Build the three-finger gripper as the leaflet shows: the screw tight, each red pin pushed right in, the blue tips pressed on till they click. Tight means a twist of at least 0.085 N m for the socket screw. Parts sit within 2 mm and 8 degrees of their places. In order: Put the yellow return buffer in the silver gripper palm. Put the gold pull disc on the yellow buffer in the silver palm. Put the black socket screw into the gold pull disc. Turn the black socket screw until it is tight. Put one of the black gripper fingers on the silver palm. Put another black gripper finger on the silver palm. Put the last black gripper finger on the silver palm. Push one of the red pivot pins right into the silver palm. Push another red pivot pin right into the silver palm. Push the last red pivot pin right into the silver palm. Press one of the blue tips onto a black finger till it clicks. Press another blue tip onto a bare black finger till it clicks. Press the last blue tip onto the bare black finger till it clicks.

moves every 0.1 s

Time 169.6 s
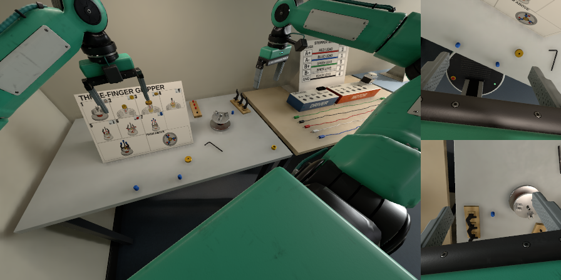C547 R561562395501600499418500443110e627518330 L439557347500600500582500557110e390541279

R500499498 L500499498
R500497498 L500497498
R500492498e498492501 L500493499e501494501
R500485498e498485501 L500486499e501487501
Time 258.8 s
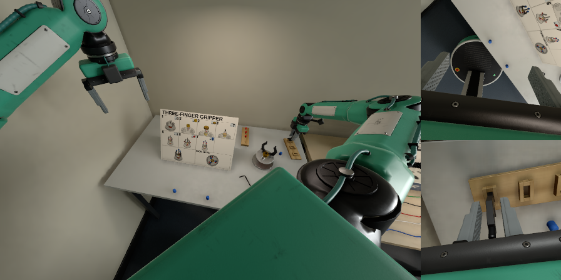C547 R637661411500600499494499400026e633555332 L439557347500600500582500557110e389540278

R500505498
R499501498
hold
hold
hold
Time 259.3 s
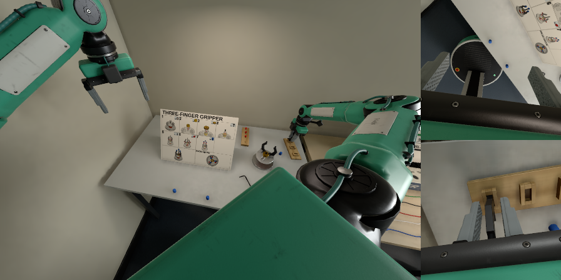C547 R637663411500600500494500400026e632556333 L438557347500600500582500558110e389541278

R500498499500500499474
hold
R499499499500500500500
hold
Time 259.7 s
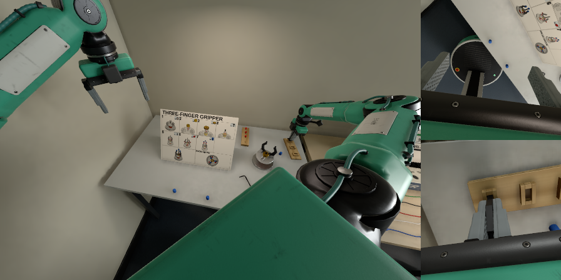C547 R637663411501600499494499400007e632556334 L439557347500600500582500557110e389541278

R500494498
R500487498
R499476498501502500500
R498464498501506500500
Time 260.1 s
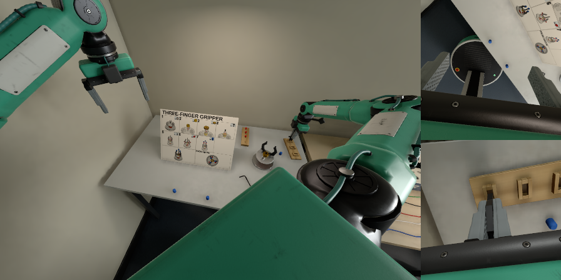C547 R637656411501600500492500400007e634555331 L439557347500600500582500557110e389540278

R495454495501513499500
R490448491501523499500e516495475 Le502501502
R482449485502530499500
R474454479503534499500
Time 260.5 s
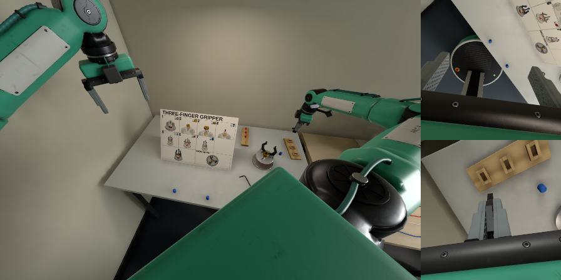C547 R633639408502600502464503407007e641552320 L438557347500600500582500558110e389541279

R468463473502536499500
R463472471503538500500
R459481469503538500500
R457486468504539501500e506500485
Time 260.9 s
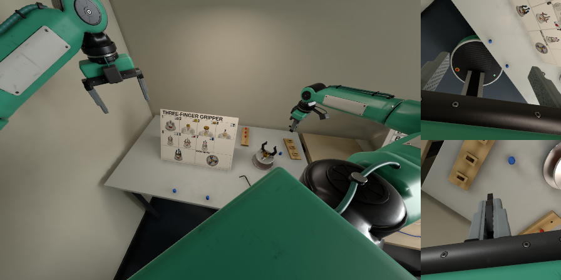C547 R618627397506600505422508438007e646549309 L438557347500600500582500558110e390541279

R457489467504539501500
R457489466504539501500
R457490466504538502500
R456491466505538502500e502502497
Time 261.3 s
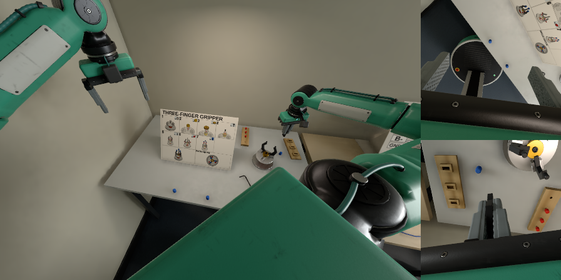C547 R599622382509599508400509496007e648549304 L439557347500600500582500557110e390541279

R456495466505538502500
R456501467505537502500
R459514469505535503500
R464529473506533503500
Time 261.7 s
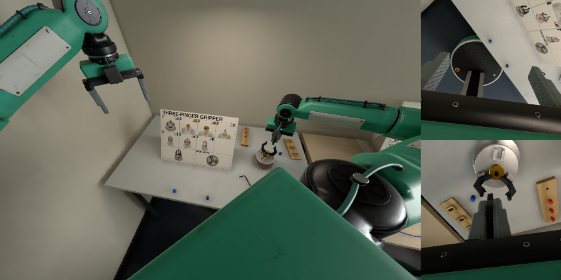C547 R582625370512599511412505547007e647549307 L439557347500600500582500558110e390541279

R474539480505528503500
R485543488503519502500e491505523
R493537494502511502500e492506518
R497526497
